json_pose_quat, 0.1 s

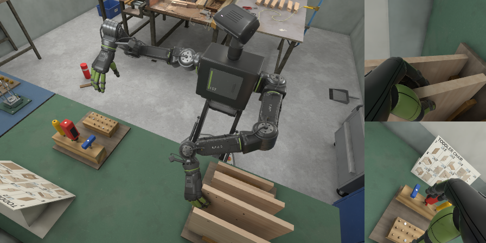R 384 -459 1169, 0 0 -100, 100 0 0, 96, tips 15 -12 123, 21 106 124, 4 106 125, -13 107 122, -28 104 102. L 617 109 961, -3 67 -75, -100 -2 2, 11, tips 14 -28 124, 20 -54 125, 1 -55 125, -12 -54 121, -29 -53 109. Base. Camera 912 108 1778, -60 -23 -77, -42 91 6
{"right": {"position": [0.384, -0.459, 1.169], "rotation": [0.001, -0.707, -0.707, 0.001], "gripper": 0.096, "thumb": [0.015, -0.012, 0.123], "index": [0.021, 0.106, 0.124], "middle": [0.004, 0.106, 0.125], "ring": [-0.013, 0.107, 0.122], "little": [-0.028, 0.104, 0.102]}, "left": {"position": [0.617, 0.109, 0.961], "rotation": [0.242, -0.663, 0.658, 0.262], "gripper": 0.011, "thumb": [0.014, -0.028, 0.124], "index": [0.020, -0.054, 0.125], "middle": [0.001, -0.055, 0.125], "ring": [-0.012, -0.054, 0.121], "little": [-0.029, -0.053, 0.109]}, "base": [0.000, 0.000, 0.000]}

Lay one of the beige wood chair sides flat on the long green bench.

{"right": {"position": [0.383, -0.461, 1.169], "rotation": [0.001, -0.707, -0.707, 0.000]}, "left": {"position": [0.620, 0.090, 1.004], "rotation": [0.198, -0.685, 0.673, 0.197], "gripper": 0.000, "thumb": [0.022, -0.081, 0.093], "index": [0.019, -0.028, 0.110], "middle": [0.005, -0.040, 0.117], "ring": [-0.011, -0.049, 0.118], "little": [-0.027, -0.049, 0.108]}}
